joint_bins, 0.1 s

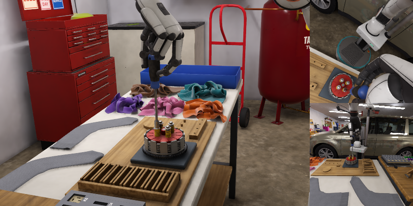R joints -17 35 48 -59 150 125, 636 167 303, 33 7 -94, -93 -17 -34, 35, tips 21 38 177, 34 95 178, 9 95 178, -15 61 79, -31 60 72. Torso joints 453. Base. Camera 11 933 506, 61 -74 -30, -78 -63 -4

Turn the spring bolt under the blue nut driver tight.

126 122 137 126 115 99 66 128 128 128 128 128 128 128 128 128 128 127 131 128 127 131 128 128 128 128
